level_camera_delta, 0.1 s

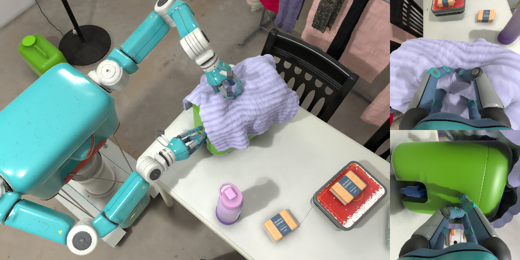R -17 1037 482, 77 14 63, 52 -70 -49, 0, tips 0 15 112, 18 0 131, 0 17 130, -18 0 131. L 95 914 567, 55 76 -35, -18 -30 -94, 15, tips 0 10 122, 10 0 121, 0 -19 124, -12 0 121. Camera 1923, -3 90 43, 100 3 0

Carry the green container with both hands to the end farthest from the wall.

R497504500500500500500t500504497i500500500m500489497r500500500 L497492500500500498485t500478485i472500477m500533476r530500477
